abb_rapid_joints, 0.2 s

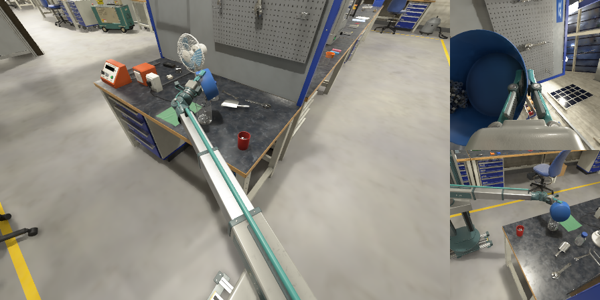R joints -65 92 237 237 -113 -58 -163, 663 875 323, 93 14 35, -33 -14 93, 6. Torso joints 566. Camera 18 219 715, 53 42 -74, 62 -79 0
MoveAbsJ [-64.5,91.8,237.0,237.0,-113.0,-57.6,-163.5], vmax, fine, tool0;
g_MoveTo 5.8;
Set_torso [566.2];

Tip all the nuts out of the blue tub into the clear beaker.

MoveAbsJ [-64.7,91.3,237.1,237.1,-115.5,-57.8,-163.0], vmax, fine, tool0;
g_MoveTo 0.1;
